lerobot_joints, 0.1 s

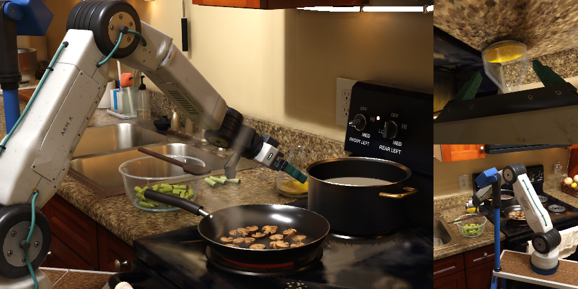R joints -61 32 101 -97 19 112, 668 611 53, 63 48 -60, -61 79 0, 110. Camera 881 -1125 559, -22 95 -24, 98 22 -2
{"j1.pos": -61.4, "j2.pos": 31.5, "j3.pos": 100.6, "j4.pos": -97.2, "j5.pos": 19.1, "j6.pos": 112.5, "grip.pos": 100}

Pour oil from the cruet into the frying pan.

{"j1.pos": -60.7, "j2.pos": 34.2, "j3.pos": 98.1, "j4.pos": -98.4, "j5.pos": 18.6, "j6.pos": 113.4, "grip.pos": 100}
